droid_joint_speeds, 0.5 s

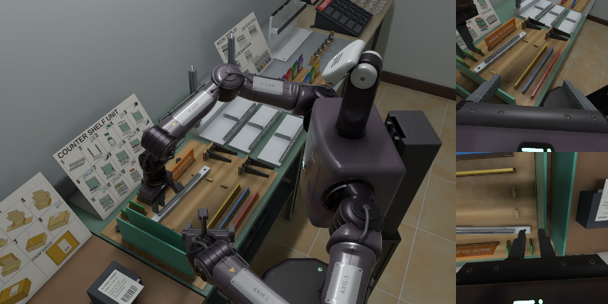R joints 105 6 -110 66 -76 19 -2, 584 -26 188, 6 2 -100, 48 88 5, 22. L joints 97 70 -106 121 -36 32 60, 413 87 231, -4 -81 -58, -100 4 0, 110. Torso joints 706. Base. Camera 362 722 1137, 0 -72 -69, -100 0 0

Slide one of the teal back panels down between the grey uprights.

[0.05, -0.33, -0.24, -0.26, 0.08, 0.34, 0.11, 0.80, 0.00, 0.00, 0.00, 0.00, 0.00, 0.00, 0.01, 0.00, -0.001, 0.000, 0.000, 0.000]
